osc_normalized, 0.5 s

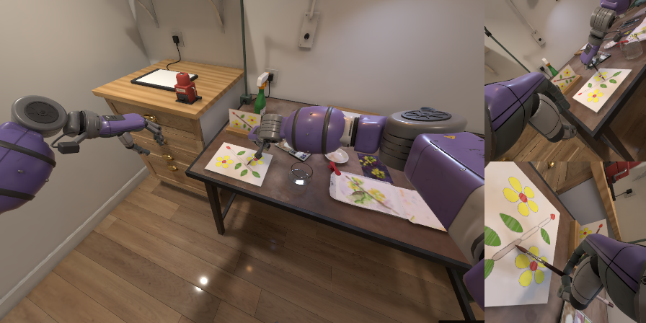R 653 -250 63, 18 -47 -87, 90 43 -5, 0, tips 17 37 106, 19 54 108, 6 45 63, -10 43 56. L 619 132 189, 13 -25 -96, -45 85 -28, 32, tips 15 -23 124, 21 -70 126, 4 -70 125, -13 -71 122. Base. Camera 176 -22 522, 66 -19 -72, -28 -96 0

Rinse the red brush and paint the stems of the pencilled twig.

[0.263, 0.094, 0.000, -0.002, -0.007, -0.003, 1.00, 0.000, 0.000, 0.000, 0.000, 0.000, 0.000, 0.000, 0.000, 0.000, 0.000, 0.000, 0.000, 0.000, 0.000, 0.000, 0.000, 0.000, 0.000, 0.34, 0.000, 0.000, 0.000, 0.000, 0.000, 0.000, 0.000, 0.000, 0.000, 0.000, 0.000, 0.000, 0.000, 0.000, 0.000]
